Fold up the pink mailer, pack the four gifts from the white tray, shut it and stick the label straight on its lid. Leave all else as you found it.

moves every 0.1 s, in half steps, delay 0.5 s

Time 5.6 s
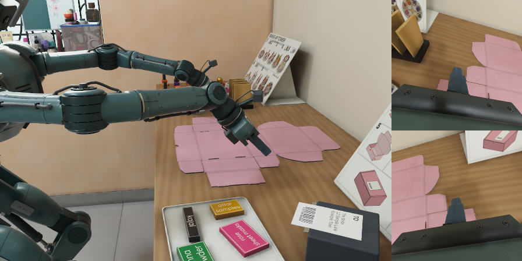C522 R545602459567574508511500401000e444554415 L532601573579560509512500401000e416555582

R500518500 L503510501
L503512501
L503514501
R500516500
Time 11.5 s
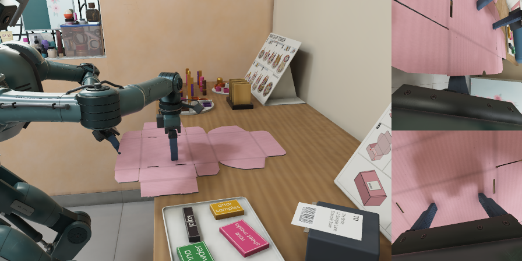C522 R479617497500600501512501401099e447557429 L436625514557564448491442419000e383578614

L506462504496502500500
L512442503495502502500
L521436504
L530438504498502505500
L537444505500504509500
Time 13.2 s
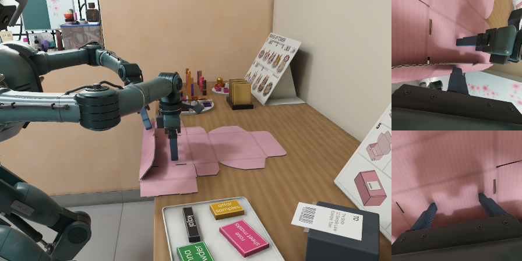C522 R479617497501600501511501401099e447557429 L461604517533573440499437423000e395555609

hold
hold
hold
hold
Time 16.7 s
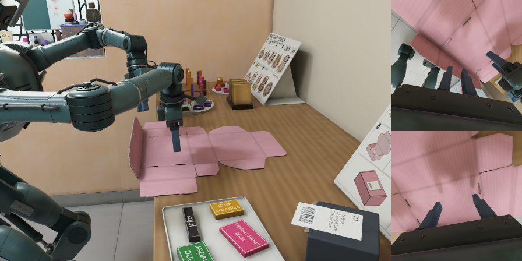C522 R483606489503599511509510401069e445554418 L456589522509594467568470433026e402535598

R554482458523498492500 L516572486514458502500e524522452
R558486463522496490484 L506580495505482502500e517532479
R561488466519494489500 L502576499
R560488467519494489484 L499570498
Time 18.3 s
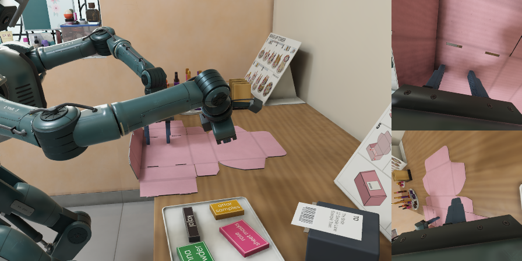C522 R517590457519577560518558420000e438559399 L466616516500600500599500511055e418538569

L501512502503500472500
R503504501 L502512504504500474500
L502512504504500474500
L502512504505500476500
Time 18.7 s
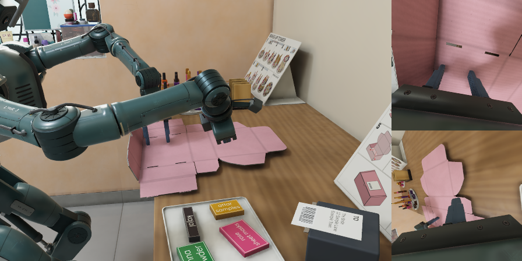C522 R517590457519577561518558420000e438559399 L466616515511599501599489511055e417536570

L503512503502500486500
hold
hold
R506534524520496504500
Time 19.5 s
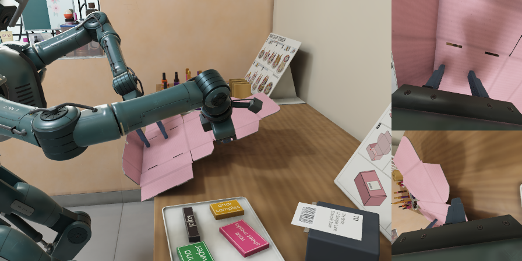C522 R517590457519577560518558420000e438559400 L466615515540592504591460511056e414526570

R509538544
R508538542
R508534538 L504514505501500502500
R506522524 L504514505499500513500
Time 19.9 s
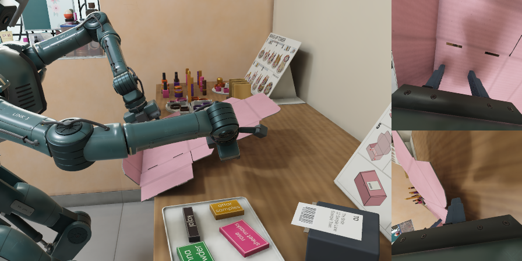C522 R519601466512564576518574435000e440568405 L466615515539592504591460511056e414526570

L503516503497498528500e510524498
L503518503498498534500e515532493
L503522503497498537500e518542492
R501500502 L503526501497500537500
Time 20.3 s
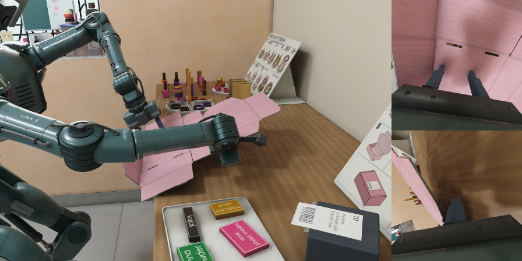C522 R520609475512562578518576437000e442572413 L466615515539592504591461511056e414526570

R501496502503500501500 L500530500496500535500
R496474500510496508500 L498530501497500523500
R486454498517492519500
R475448498519492522500
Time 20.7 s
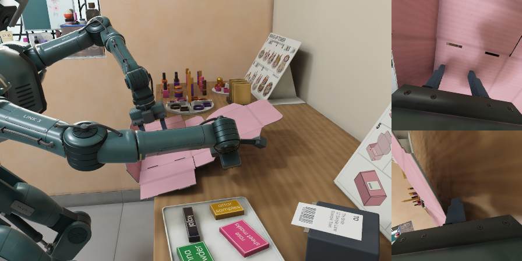C522 R521611477512562577518575437000e442573415 L466615515520598502597480512056e415530570

R468450497518494525500
R461456496514496527500
R456462495511496526500
R451470493508494527500
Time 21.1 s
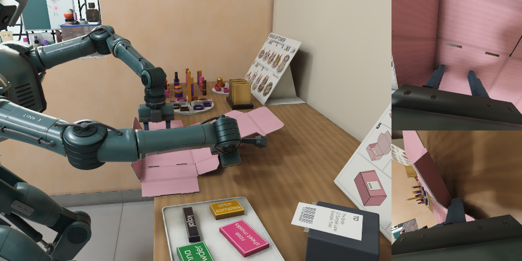C522 R520607477508559581516579441000e443573416 L467616516501600500599499513055e418537568

R449474494503492527500
R447480495500492524500
R445486494497492523500
R443494495494490520500
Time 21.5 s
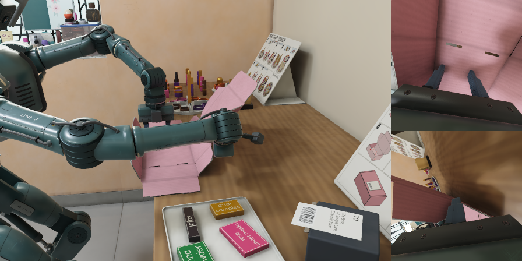C522 R512597475495550587502587451000e442571413 L467616516502600500599498513055e418537568

R447500495491490515500
R468506497493494510500
R495506498497498503500
R530506504506504493500
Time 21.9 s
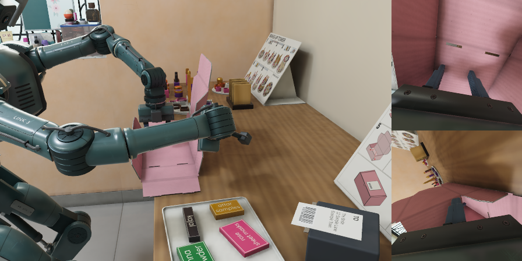C522 R500592474482546587488587451000e439571406 L467616516501600500599499513055e418537568

R561506508511508484500
R573514511508510479500
R575522510506510473500
R570532510499508470500
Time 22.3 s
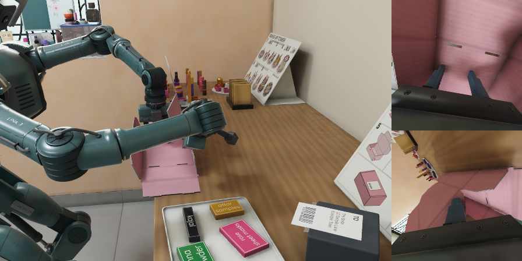C522 R491591473473548583483583447000e437571401 L467616516501600500599499513055e418537568

R568540509494508468500
R562548507489508466500
R554550504485506467500
R534534502490504478500
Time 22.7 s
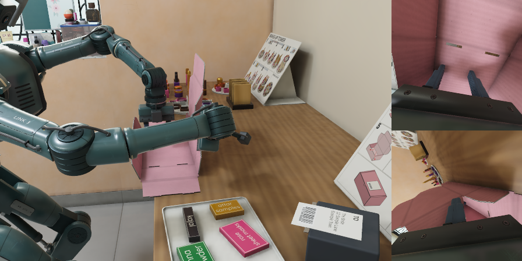C522 R503592474484546587491587452000e440571406 L467616516501600500599499513055e418537568

hold
R505504498
hold
L497524503501502502505
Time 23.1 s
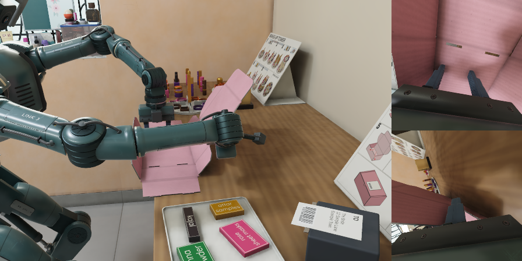C522 R516601476500552585510585448000e443571415 L467616516501600500599499513055e418537568

L499502522499502503500
L502480548497502503512
L508474576496500500500e477484556
L511478587495500498507e473488562
L509490594496498500500e470500566
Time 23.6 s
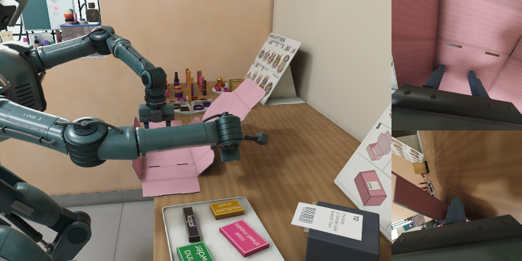C522 R519603476504554584515583446000e443572417 L467616516501600500599499513055e418537568

L510494596494498501507e470506564
R500502500 L510492596493500499500e471504557
L511494594495500498504
L510506577497498499500
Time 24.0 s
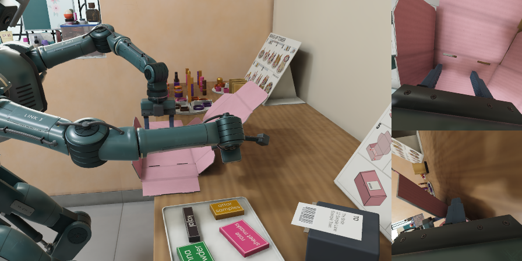C522 R519604476504554584515583446000e443572417 L468613525500600498599500513067e415536576

L508520556498498501500
L505530531498500501500
L500532511
L500532500
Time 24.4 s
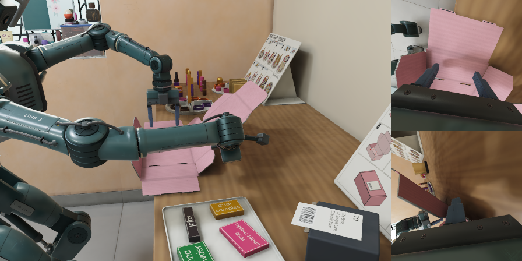C522 R519604476505554584515583446000e443572417 L470611546500600493599501513082e408536590

L499530498
L497532499
hold
hold
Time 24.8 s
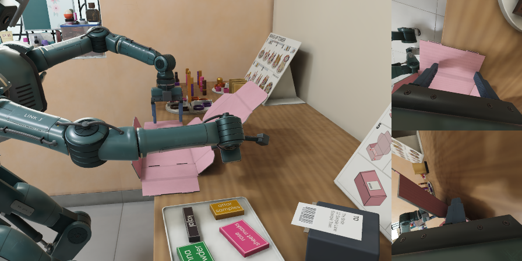C522 R519604476505554584515583446000e443572417 L471613559501600491599501514086e405540596

hold
hold
R505502502
R505504502
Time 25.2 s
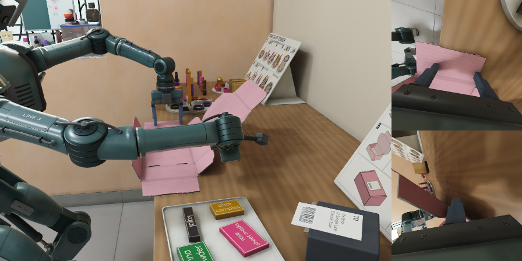C522 R519604476505554584515583446000e443572417 L471616560502600492599499514085e406541596

hold
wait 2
R486482504505496515500
R469460505511494530500
R459456501511494534500
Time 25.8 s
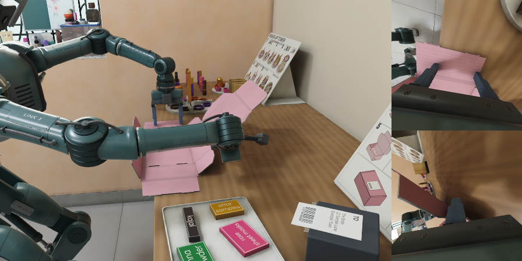C522 R519604476505554584515583446000e443572417 L471616560502600492599499514085e406541596

R454468494508492532500
R449474494503492527500
R447480493501492526500
R444488492495492524500
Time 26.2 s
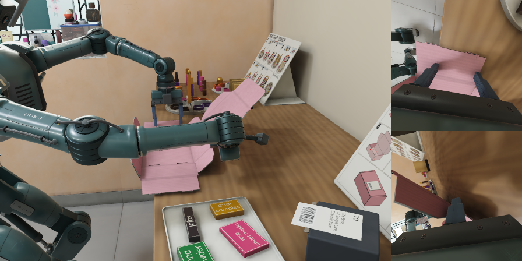C522 R517601477499552585510585448000e444571418 L471616560502600492599500514085e406541596

R444494492491492519500e483494457
R442502493489492514500
R442508493486492508500
R445518494483494501500
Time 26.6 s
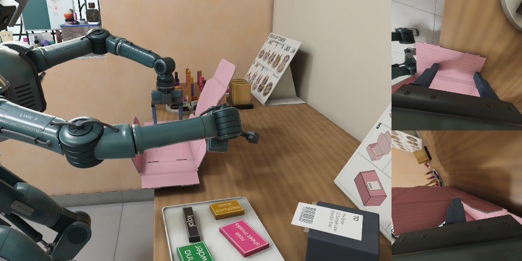C522 R506593476484546587493588452000e442570413 L471616560502600492599499514085e406541596

R447524495482494495500
R450532496483494486500
R453538497484494479500
R457544497484496479500
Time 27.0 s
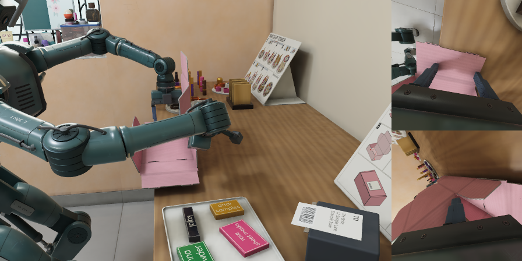C522 R493592473473549583484583446000e438570404 L471616560502600492599499514085e406541596

R463544497486496482500
R478528501491498491500
hold
R500504504500498500500
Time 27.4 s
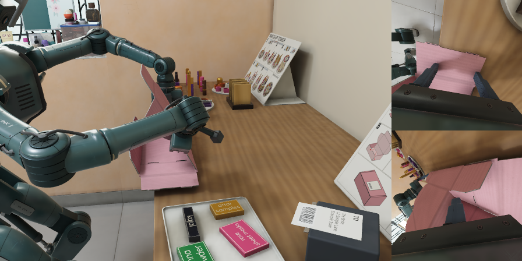C522 R481597472475562574493575435000e432569393 L471616560502600492599499513085e406541596

hold
hold
hold
hold
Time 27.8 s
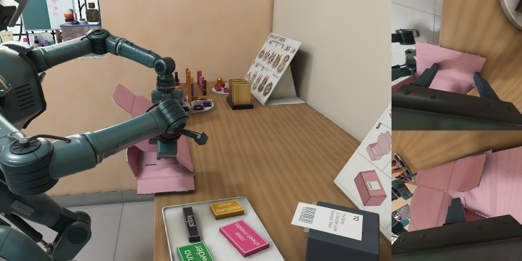C522 R474603471481571568502570428000e427569387 L471616559501600492599500512085e406541596

hold
hold
hold
hold
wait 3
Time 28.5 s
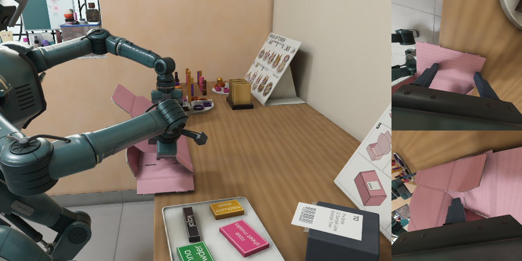C522 R474604471481571568502570428000e427569386 L471616559501600492599499512085e406541596

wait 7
R506498504502500504500
R527476507511502515500
R553452511519504527500
R570450515523504527500
R577458516525506522500
R582472516524508509500
R586486516522508495500
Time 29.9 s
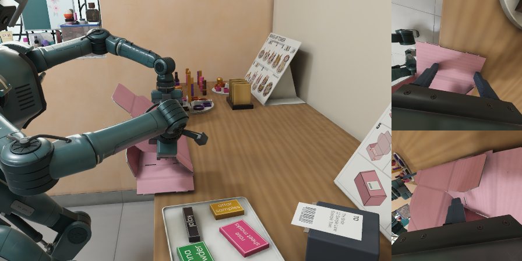C522 R475603471480569569500571429000e427569387 L471616559501600492599499512085e406541596

R588502515516510482500
R588516511509510472500
R582530498497508464500
R575540482484504459500
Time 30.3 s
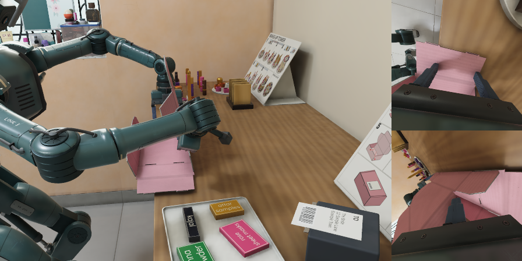C522 R487594472472554579486579440000e435570398 L471616559501600492599499512085e406541596

R558540459473502464500
R538536443467504475500
R521522458477504488500
R509510485
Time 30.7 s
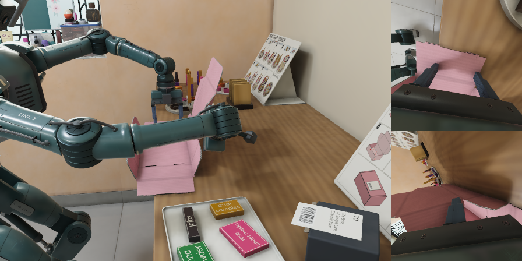C522 R507594475484548586495587451000e442570412 L471616559501600492599499512085e406541596

hold
hold
R485518500498502501500
R466534498497504499500
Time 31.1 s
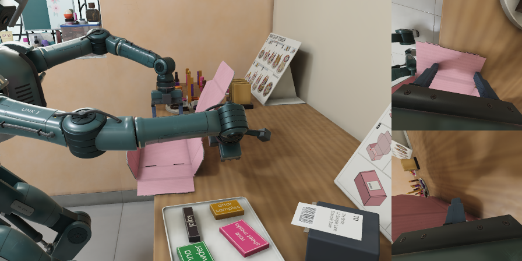C522 R517601466498566575513575435000e444566416 L471616559502600492599499512085e406541596

R458542495497504499500
R457538497498504501500
R455532498497504499500
R452524500498504495500
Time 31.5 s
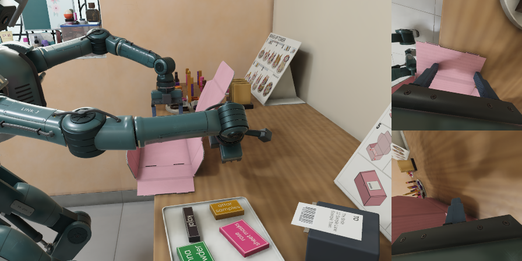C522 R517602465499567574513574434000e444566415 L471616559501600492599499512085e406541596

R451512502500506489500
R445510509501506482500
R442510517500510471500
R447506524499516463500
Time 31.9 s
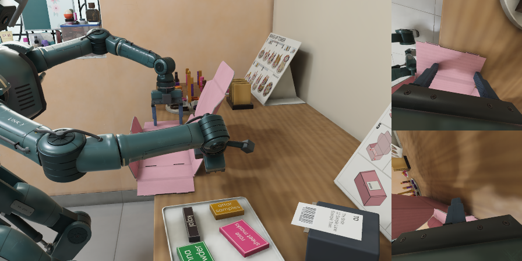C522 R507610464502568573511572432000e437571401 L471616559501600492599499512085e406541596

R454500538494516461500
R458498552489514466500e483474481
R467500563484512474500 L499532498
R487494559480512480500
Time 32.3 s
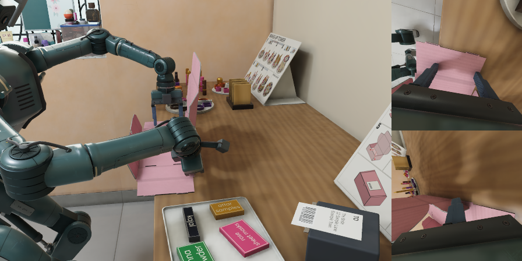C522 R497609463513567573515571432000e426572386 L471616559502600492599499512085e406541596

R500500559475510489500
R513504558473510493500
R524508553468512497500
R531514545466512502500
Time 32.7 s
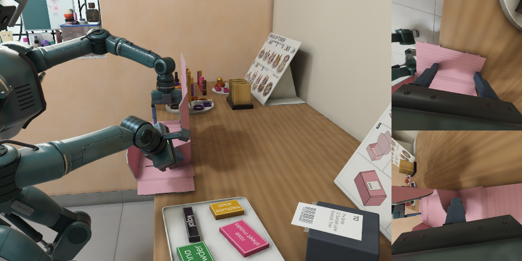C522 R485608471542563565526560425000e416568376 L471616560502600492599499512085e406541596

R524512529477508502500
R511506510
R506504499498500501500
R504504500
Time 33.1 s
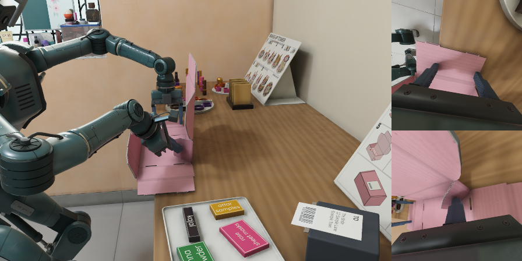C522 R485607482552568551525545414000e426569386 L471616560501600492599500512085e406541596

hold
R502500499
R487482486499500503500
R471460474499500507500
